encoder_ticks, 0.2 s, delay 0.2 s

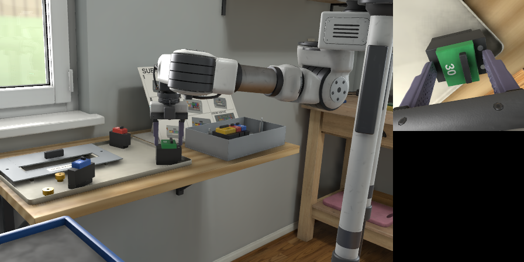R joints -60 97 92 117 85 86 -2, 672 9 71, -1 0 -100, -82 -58 1, 62. Torso joints 639. Base. Camera 58 1036 407, 44 -87 -24, -89 -46 4
1368,3147,3090,3384,3010,3027,2020,62,639,0,0,2048

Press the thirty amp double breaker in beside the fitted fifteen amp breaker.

1369,3146,3091,3384,3012,3026,2020,33,639,0,0,2048
